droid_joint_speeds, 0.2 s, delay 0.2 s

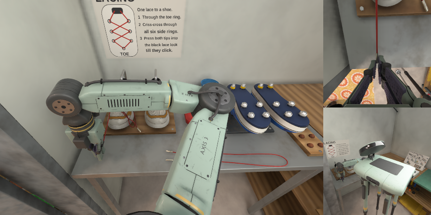R joints 49 99 -74 130 106 -96 -79, 562 106 66, 1 0 -100, -30 -95 0, 4. Torso joints 600. Base. Head -17 41. Camera 236 -25 517, 72 -22 -66, -29 -96 0

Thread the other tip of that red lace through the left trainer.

[-0.01, -0.11, -0.08, 0.27, -0.10, 0.05, 0.08, 1.00, 0.000, 0.000, 0.000, 0.00, 0.00, 0.00]
